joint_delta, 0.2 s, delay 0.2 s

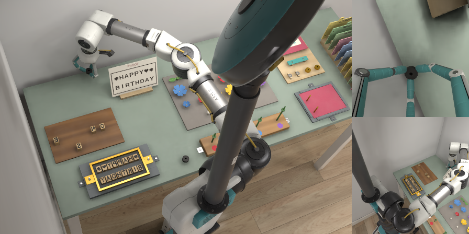R joints 100 12 -106 42 -85 75 95, 787 -78 48, 20 -7 -98, -40 90 -15, 20, tips 0 -15 198, 15 9 199, -15 9 199. Torso joints 288. Base. Camera -190 447 1572, 34 -39 -86, -61 -79 11

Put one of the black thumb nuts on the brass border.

R536538522693516552279486t500514495i480488491m519490492
